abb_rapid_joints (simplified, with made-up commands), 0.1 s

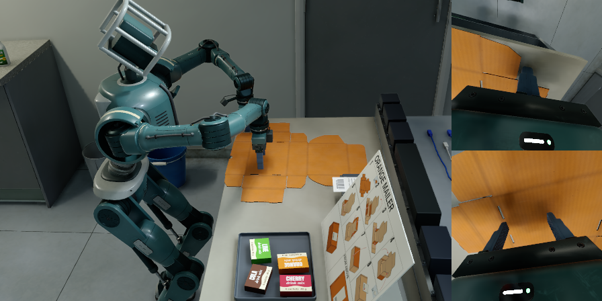R joints 100 13 -105 90 -80 77 -106, 453 -5 35, 1 0 -100, 0 100 0, 80. L joints 91 64 -99 122 86 -83 58, 377 254 12, 0 0 -100, 0 100 0, 0. Torso joints 343. Base. Camera 596 -1465 1001, -15 83 -53, 99 13 -9
T_ROB_R: MoveAbsJ [100.0,13.2,-105.4,89.8,-80.3,77.1,-105.6], v10, fine, tool0;
T_ROB_R: g_MoveTo 80.0;
T_ROB_L: MoveAbsJ [91.0,63.9,-98.8,122.3,86.0,-82.7,58.5], v10, fine, tool0;
T_ROB_L: g_MoveTo 0.0;
Set_torso [342.8];
Set_base [0.0,0.0,0.0];

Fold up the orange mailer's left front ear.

T_ROB_R: MoveAbsJ [98.5,11.9,-106.2,90.0,-81.6,75.6,-102.7], v150, fine, tool0;
T_ROB_L: MoveAbsJ [90.9,63.9,-98.8,122.2,86.0,-82.7,58.4], v20, fine, tool0;
T_ROB_L: g_MoveTo 0.5;
